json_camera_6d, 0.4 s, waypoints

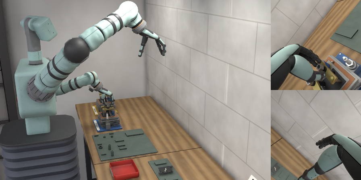R 68 -154 1434, 3 95 30, 97 -10 22, 81, tips 13 -10 103, 18 89 104, 3 90 105. L -173 92 2126, 2 95 30, -99 6 -11, 21, tips 13 -22 105, 20 -56 106, 5 -56 106. Base. Camera 1756, -3 -95 -30
{"right": {"position": [0.068, -0.154, 1.434], "rotation": [-0.240, -0.289, 0.927, 0.970, -0.100, 0.221], "gripper": 0.081, "thumb": [0.013, -0.010, 0.103], "index": [0.018, 0.089, 0.104], "middle": [0.003, 0.090, 0.105]}, "left": {"position": [-0.173, 0.092, 2.126], "rotation": [0.124, 0.292, -0.948, -0.992, 0.059, -0.111], "gripper": 0.021, "thumb": [0.013, -0.022, 0.105], "index": [0.020, -0.056, 0.106], "middle": [0.005, -0.056, 0.106]}, "base": [0.000, 0.000, 0.000]}

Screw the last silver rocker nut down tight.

{"right": {"position": [0.069, -0.154, 1.434], "rotation": [-0.240, -0.290, 0.926, 0.970, -0.100, 0.221], "gripper": 0.081, "thumb": [0.013, -0.010, 0.103], "index": [0.018, 0.089, 0.104], "middle": [0.003, 0.090, 0.105]}, "left": {"position": [-0.172, 0.092, 2.125], "rotation": [0.844, 0.139, -0.517, -0.535, 0.268, -0.801], "gripper": 0.022, "thumb": [0.013, -0.022, 0.105], "index": [0.020, -0.056, 0.106], "middle": [0.005, -0.056, 0.106]}, "base": [0.000, 0.000, 0.000]}
